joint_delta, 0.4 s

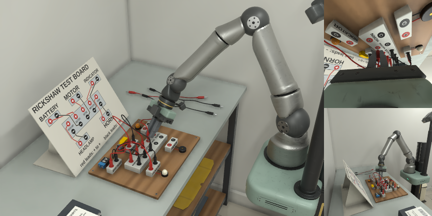R joints 24 28 37 118 36 23 -90, 532 170 68, 25 53 -81, -91 42 -1, 10. Torso joints 440. Camera -100 1265 1048, 39 -73 -56, -89 -46 -2

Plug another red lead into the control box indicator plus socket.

R498515500502499487494490
